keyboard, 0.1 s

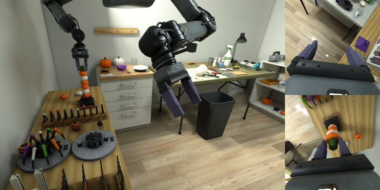R -391 288 1032, 0 100 0, -99 0 -16, 39. L 132 211 398, 48 77 -43, -67 0 -74, 94. Base. Camera 1297, 1 42 91, 100 -2 0

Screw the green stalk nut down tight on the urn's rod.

R> q12
